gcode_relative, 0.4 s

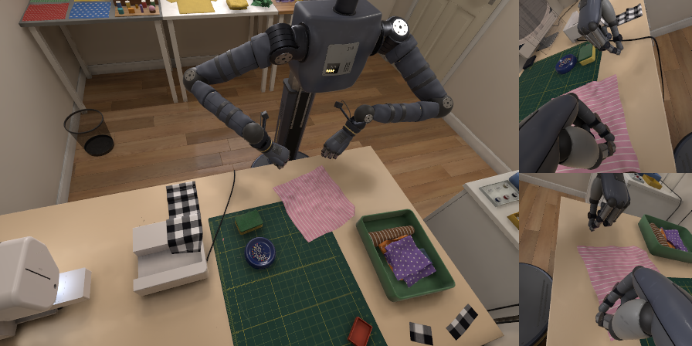R 288 -257 865, -22 9 -97, 49 87 -2, 0, tips 15 44 124, 16 57 125, 6 43 68, -10 41 61, -22 40 55. L 297 -45 863, -13 -4 -99, -44 90 2, 0, tips 14 -41 124, 17 -53 126, 7 -44 68, -10 -41 61, -22 -40 55. Base. Camera 874 -573 1677, -54 23 -81, 28 96 8

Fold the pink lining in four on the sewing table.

T1 G91 G1 X35.5 Y8.5 Z0.0 A-0.4 B-2.2 C2.8 S21.4
T1 M100 (thumb) -0.1 -17.3 0.8
T1 M100 (index) -1.0 12.2 0.7
T1 M100 (middle) 0.0 1.2 2.9
T1 M100 (ring) 0.0 -2.1 2.9
T1 M100 (little) -0.9 -0.1 2.7
T2 G91 G1 X5.3 Y-6.9 Z-0.9 A0.1 B-0.8 C-1.2 S22.8
T2 M100 (thumb) 0.3 16.7 -0.1
T2 M100 (index) -0.9 -17.5 -0.9
T2 M100 (middle) 0.0 0.0 4.4
T2 M100 (ring) 0.0 1.3 3.1
T2 M100 (little) -0.1 -0.8 2.2
